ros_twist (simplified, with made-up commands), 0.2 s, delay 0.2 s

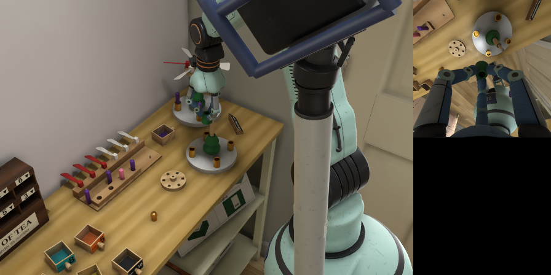R 375 -155 997, 0 1 -100, -87 -50 0, 18, tips 0 -18 146, 15 9 146, -14 8 146. Base. Camera -197 725 1815, 41 -63 -65, -83 -55 1

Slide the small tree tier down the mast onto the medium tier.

twist: {linear: {x: 0.021, y: -0.069, z: 0.032}, angular: {x: -0.03, y: -0.01, z: -0.11}}
gripper: {position: 0.003}
thumb: {thumb_x: 0.000, thumb_y: 0.000, thumb_z: 0.000}
index: {index_x: 0.000, index_y: 0.000, index_z: 0.000}
middle: {middle_x: 0.000, middle_y: 0.000, middle_z: 0.000}
cmd_vel: {linear: {x: 0.000, y: 0.000}, angular: {z: 0.00}}
